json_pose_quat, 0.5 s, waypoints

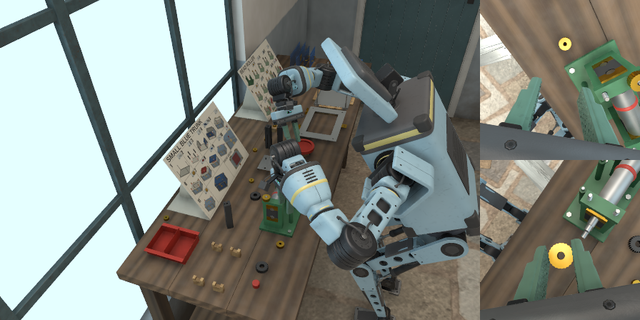R 440 92 229, -37 38 -85, 70 71 1, 26. L 379 401 201, -1 0 -100, 72 -69 -1, 42. Base. Camera 134 1236 1083, 33 -71 -62, -93 -37 -7
{"right": {"position": [0.440, 0.092, 0.229], "rotation": [0.254, -0.365, -0.889, -0.107], "gripper": 0.026}, "left": {"position": [0.379, 0.401, 0.201], "rotation": [0.003, -0.921, -0.391, 0.003], "gripper": 0.042}, "base": [0.000, 0.000, 0.000]}

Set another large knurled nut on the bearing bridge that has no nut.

{"right": {"gripper": 0.016}, "base": [-0.012, 0.061, 0.002]}
